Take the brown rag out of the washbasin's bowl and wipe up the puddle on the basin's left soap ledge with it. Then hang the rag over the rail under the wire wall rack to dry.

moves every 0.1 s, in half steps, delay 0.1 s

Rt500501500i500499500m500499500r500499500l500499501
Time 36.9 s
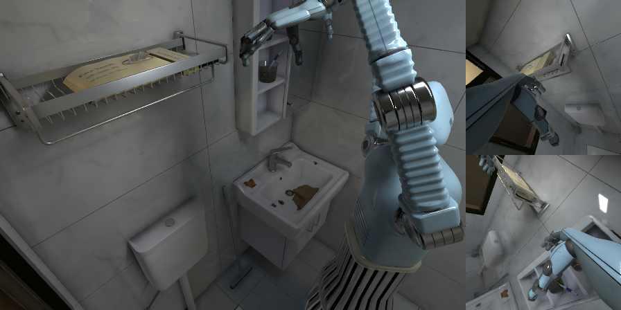C537 R568559500500600500401500514108t516523626i525655627m507655627r489656622l472656603e636578486 L523553419500600500599500487108t516477626i525345627m507345627r489344622l472344603e582562366

R506528507500504500500t500508502i500488500m500488500r500488500l501493503
R515572514499510498500t500510502i500488500l500491503
R521598521499512498500t500510500i500488500m500488500r500488500l500488501 L502500501
R520604523499510498500t500512499i500488500m500488500r500488500l500489499
R510580512499508498500t500510500i500488500m500488500r500488500l500489499
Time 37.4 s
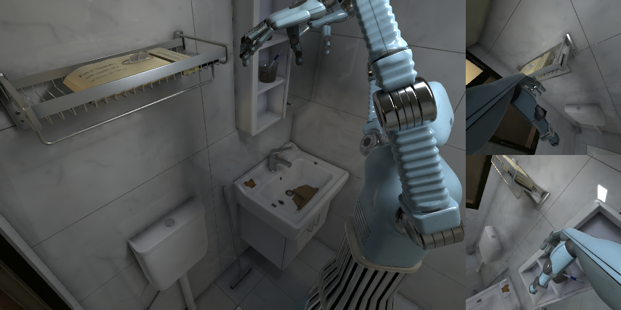C537 R572575503500600500402500521089t516534628i525640627m506641627r489641622l473642607e641592499 L523553419500600500599500487108t516477626i525345627m507345627r489344622l472344603e582562366

R500542500t500506500i500489500m500489500r500489500l500491500
R503520497t500504498i500495500m500495500r500495500
R506516498501502498500t500504499i500497500m500497500r500497500
R505518503t500504500l500499500e494516508
R504518505499502498500t500505500e511512503
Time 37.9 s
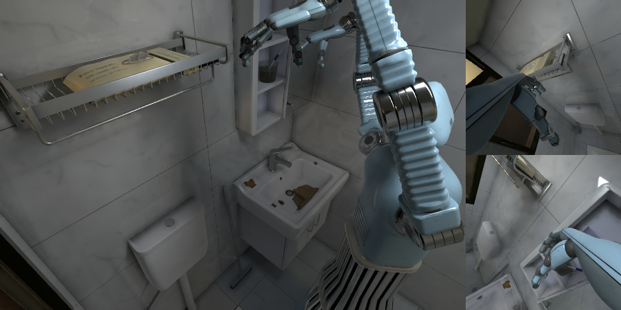C537 R572585504500600500403500525068t516543628i525628627m506628627r489629622l473631607e634607509 L523553418500600500599500487108t516477626i525345627m507345627r489344622l472344603e582562366

R506516505e515510502
R507518502498504501500t500505500e516516504
R509520502t500501500i500499500m500499500
R507518504500502500500t500503500i500497500m500498500
R504516505t500502500i501500500m500499500
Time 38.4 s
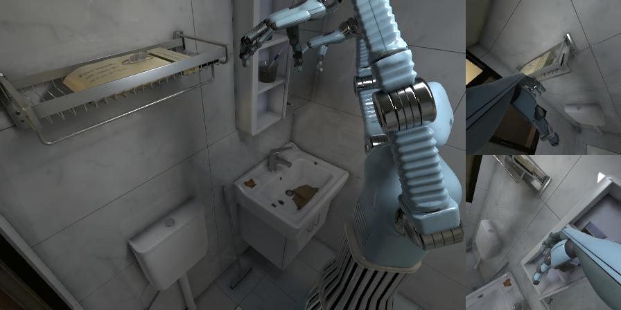C537 R574590505500600499404501527062t516549628i525627627m506627627r489628622l473631607e636611510 L523553418500600500599500487108t516477626i525345627m507345627r489344622l472344603e582562367

R501518502499502498500i500501500m500501500
R506538505499506498500m500501500
R514572512499510498500
R518596520500510500500e530588518
R519602521500512500500e548586508
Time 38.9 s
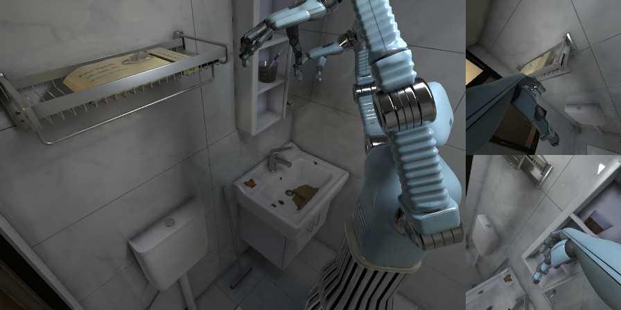C537 R576603508501600499405501532060t516551628i525627627m506627627r489628622l473631607e639621513 L523553418500600500599500487108t516477626i525345627m507345627r489344622l472344603e582562366

R520602519499512498500e563576496
R520602517498512499500e579570485
R520600517498512499500e588562474
R520600519499512498500e582560467
R520602519499512498500e567568465
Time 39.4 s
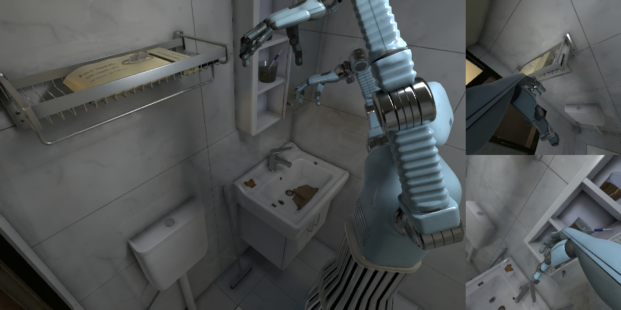C537 R581630513502600499409502542060t516551628i525627627m506627627r489628622l473631607e658642511 L523553419500600500599500487108t516477626i525345627m507345627r489344622l472344603e582562366

R518602520500512500500
R518602520500512500500
R518600518499512498500
R520600517499514498500
R520602519499514498500
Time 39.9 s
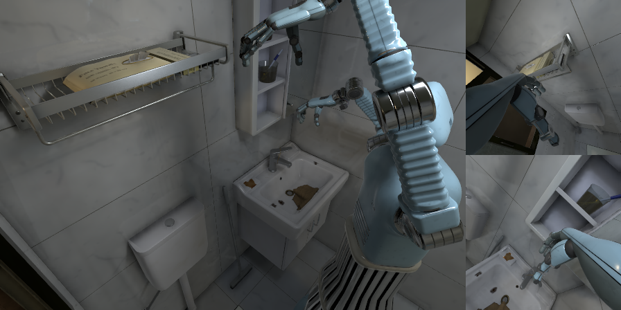C537 R586659519503600498415503553060t516551628i525627627m506627627r489628622l473631607e673662500 L523553419500600500599500487108t516477626i525345627m507345627r489344622l472344603e582562366

R518602520500512500500
R518602520500512500500
R520602519499512498500
R520602519499512498500
R518602520500512500500
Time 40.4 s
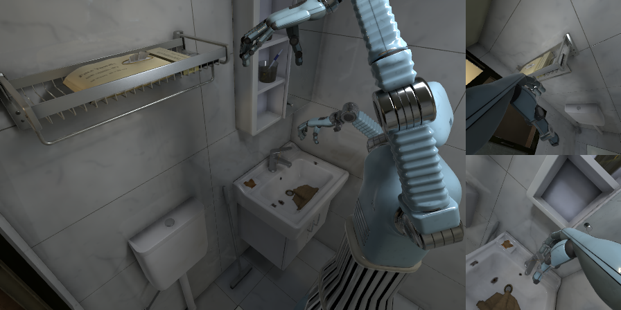C537 R592690525503600497423505564060t516551628i525627627m506627627r489628622l473631607e680680483 L523553419500600500599500487108t516477626i525345627m507345627r489344622l472344603e582562366

R518602520500514500500
R515578514501510498500
R506536507
R501506502500502500500
hold
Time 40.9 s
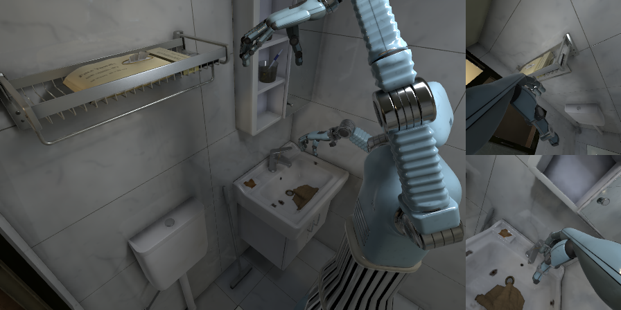C537 R596710528504600497429505570060t516551628i525627627m506627627r489628622l473631607e681690469 L523553419500600500599500487108t516477626i525345627m507345627r489344622l472344603e582562366

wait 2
R500500500
R500506500 L499504498e498504501
R500514500e504510501 L499516498e498516499
R500526500e507518502 L499528498e498528499
R500536500e504528501 L500536500e496538501
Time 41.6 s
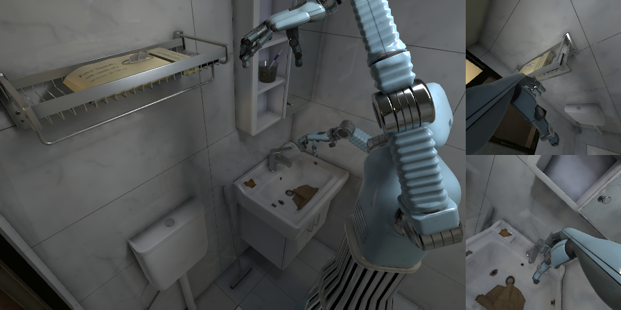C537 R596711529504600496429505570060t516551628i525627627m506627627r489628622l473631607e681691469 L523555419500600500599500487108t516477626i525345627m507345627r489344622l472344603e581564366

R500544500e504534499 L500544500e494540493
R500552500e505538494 L498554499e488540481
R502548499e503538495 L499552498e489540484
R501540498e503536497 L499544496e493542496
R499540498e502534499 L499540498e497542503
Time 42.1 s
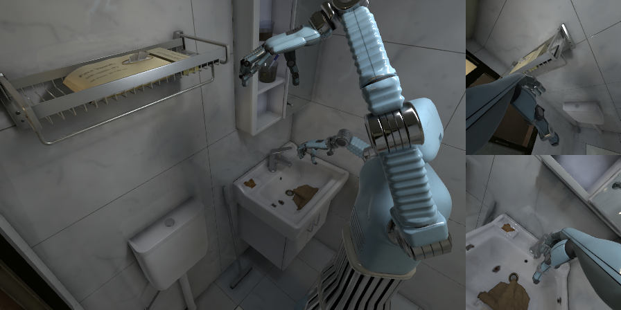C537 R596724529504600496429505570060t516551628i525627627m506627627r489628622l473631607e683701469 L523568419500600500599500487108t516477626i525345627m507345627r489344622l472344603e579575363

R500540500e502536501 L501540502e497542503
R500540500e502536499 L500540500e496542501
R500540500e502536499 L499542498e496542499
R500542500e502536499 L499542498e496542499
R500544500e501536498 L500544500e493542496
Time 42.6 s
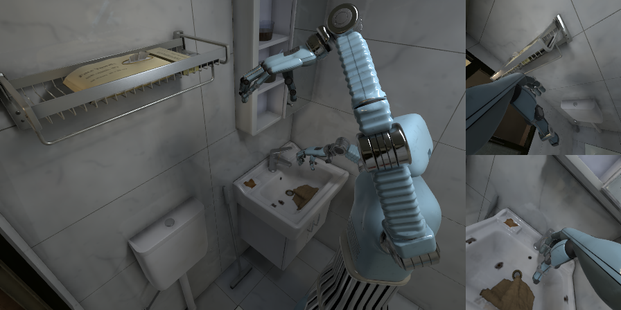C537 R596736529504600496429505570060t516551628i525627627m506627627r489628622l473631607e683711469 L522580419500600500599500487108t516477626i525345627m507345627r489344622l472344603e578587363

R500542500e501534498 L500542500e493540496
R502540499e501532498 L499540498e494540500
R501540498e501532498 L501540498e494540500
R499540498e501532498 L501540498e494540500
R500538500e500532500 L499540498e494540500
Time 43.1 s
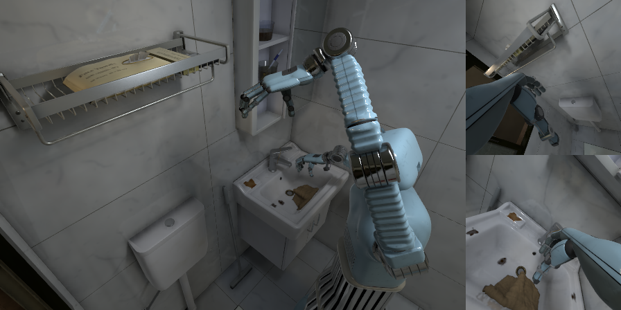C537 R596747529504600496429506570060t516551628i525627627m506627627r489628622l473631607e684720468 L522590419500600500599500487108t516477626i525345627m507345627r489344622l472344603e576598362

R500540500e501532498 L502540499e494540500
R499538498e502528499 L504538499e494540502
R499530498e502524501 L503528497e502540512
R500518500e503514503 L501518498e504528513
L502506501e502512506
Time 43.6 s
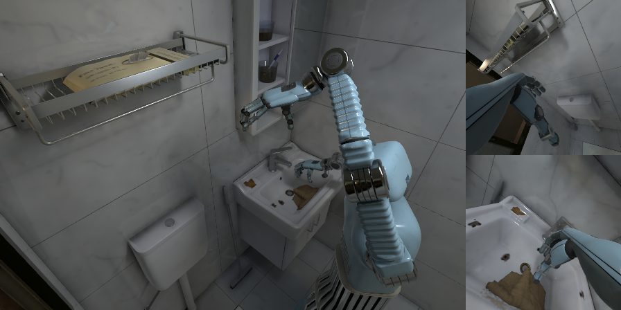C537 R596758528504600496429505570060t516551628i525627627m506627627r489628622l473631607e684729468 L523602418500600500599500487108t516477626i525345627m507345627r489344622l472344603e574610362

L504500499
hold
hold
hold
R513538521496500495500
